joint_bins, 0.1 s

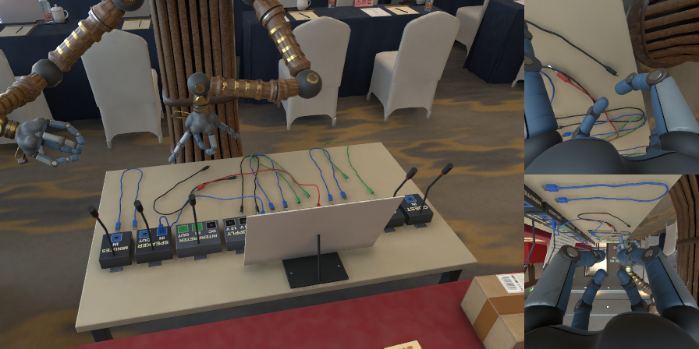R joints 88 52 -78 85 112 -102 -134, 536 -452 223, 0 87 -48, -71 34 62, 38, tips 0 -29 179, 29 0 179, 0 29 179, -28 0 179. L joints 33 52 -104 122 51 -100 116, 424 -18 92, 0 0 -100, -90 -43 0, 24, tips 0 22 163, 146 0 157, 0 -22 163, -146 0 157. Torso joints 385. Base. Camera 1773 -47 965, -79 15 -60, 19 98 0

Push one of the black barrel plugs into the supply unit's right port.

128 128 128 128 128 128 128 49 128 128 128 128 128 128 128 128 128 128 128 128 130 124 126 126 124 128 137 32 128 128 128 128 128 128 128 128 128 128 128 128 129 128 128 128
